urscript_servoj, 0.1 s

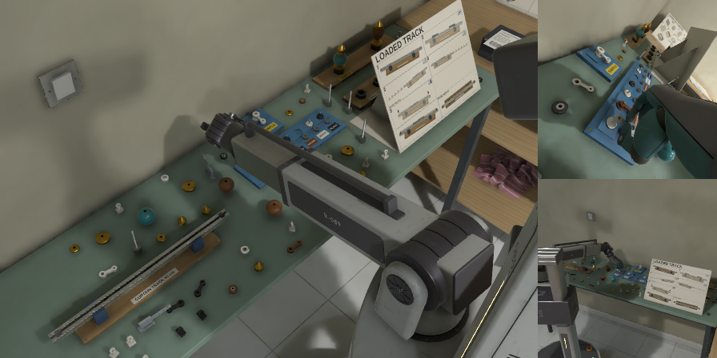R joints 29 74 164 -39 -75 95, 562 -406 42, -1 0 -100, -39 -92 0, 0, tips 18 38 104, 20 54 103, 7 34 78, -8 30 71, -17 31 63. Torso joints 693. Base. Camera 94 598 1203, 26 -62 -74, -92 -39 0
servoj([0.4997, 1.3002, 0.164, -0.6757, -1.3024, 1.6499])
rq_move(255)
set_thumb([0.018, 0.038, 0.104])
set_index([0.020, 0.054, 0.103])
set_middle([0.007, 0.034, 0.078])
set_ring([-0.008, 0.030, 0.071])
set_little([-0.017, 0.031, 0.063])
set_torso([0.693])
set_base([0.000, 0.000, 0.0000])

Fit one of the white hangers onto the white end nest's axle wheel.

servoj([0.4992, 1.2942, 0.164, -0.6768, -1.2950, 1.6521])
set_thumb([0.018, 0.039, 0.102])
set_index([0.020, 0.052, 0.101])
set_middle([0.007, 0.034, 0.079])
set_ring([-0.009, 0.030, 0.070])
set_little([-0.016, 0.031, 0.063])
